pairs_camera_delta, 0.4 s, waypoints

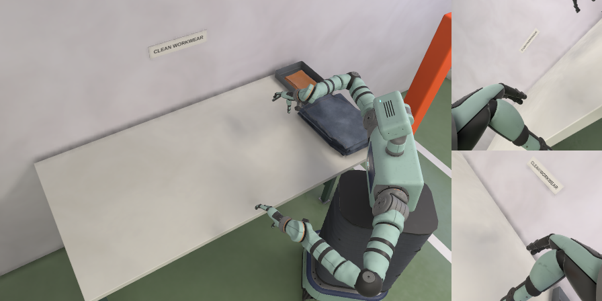R 280 -228 2030, -21 52 83, -72 -65 23, 81, tips 13 -11 103, 18 88 105, 3 89 105. L 165 273 1664, -38 30 88, 60 80 -1, 81, tips 13 11 103, 18 -90 104, 3 -89 105. Base. Camera 1554, 3 -66 -75

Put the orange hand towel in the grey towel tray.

done
